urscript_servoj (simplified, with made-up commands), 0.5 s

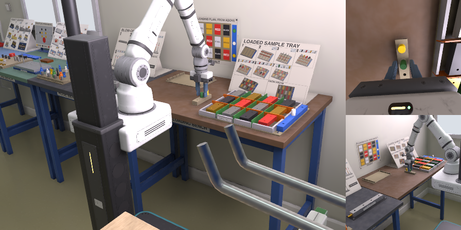R joints 3 37 119 0 25 -1, 519 -22 41, 1 0 -100, -3 -100 0, 34. Torso joints 555. Base. Camera -914 -978 673, 71 58 -40, 61 -79 -6
servoj([0.0470, 0.6376, 2.0698, -0.0028, 0.4286, -0.0123])
rq_move(177)
set_torso([0.555])
set_base([0.000, 0.000, 0.0000])

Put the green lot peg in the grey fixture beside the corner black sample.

rq_move(255)
